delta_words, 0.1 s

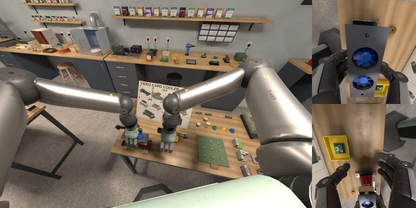R 64 590 260, 0 100 1, -19 1 -98, 69, tips 0 -44 145, 23 43 147, 0 43 147, -23 43 147. L -127 618 297, 0 100 4, 20 -4 98, 50, tips 0 35 144, 23 -33 147, 0 -33 147, -23 -33 147. Base. Head -10 46. Camera 709, 0 72 69, 100 0 0

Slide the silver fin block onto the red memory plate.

R right 0 open 1t500500500i500500500m500500500r500501500 L down 2 tipaway 0 close 15t500474492i500516496m500515496r500516496 B500500500
